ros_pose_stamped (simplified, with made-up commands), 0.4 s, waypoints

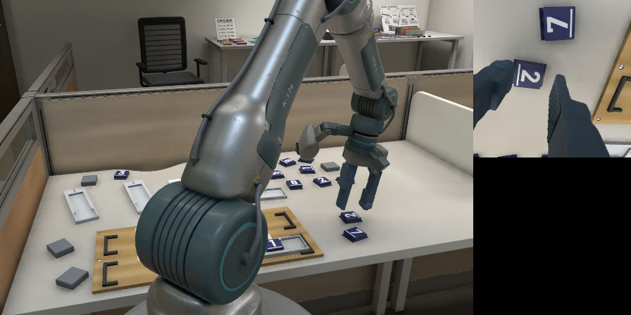R 311 -451 50, 5 18 -98, 27 95 18, 44. Base. Camera -401 147 532, 84 -38 -38, -41 -91 0
pose: {position: {x: 0.3107, y: -0.4514, z: 0.0502}, orientation: {x: 0.138, y: 0.986, z: 0.092, w: 0.010}}
gripper: {position: 0.0437}
base: {forward: 0.0000, left: 0.0000, turn_left: 0.000}

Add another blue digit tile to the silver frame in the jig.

pose: {position: {x: 0.3134, y: -0.4588, z: 0.0420}, orientation: {x: 0.102, y: 0.991, z: 0.089, w: 0.008}}
base: {forward: -0.0001, left: 0.0000, turn_left: 0.000}
